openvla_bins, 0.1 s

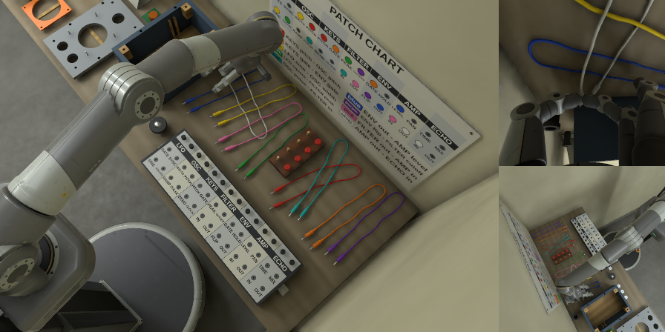R -46 -317 1315, -29 5 96, -76 59 -27, 3, tips 0 -16 158, 30 99 175, 0 10 161, -30 98 175. Base. Camera 1184, -2 -32 -95

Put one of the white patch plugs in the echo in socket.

125 129 116 128 128 128 0 128 130 127 128 127 128 128 126 126 128 128 128 128 128 128
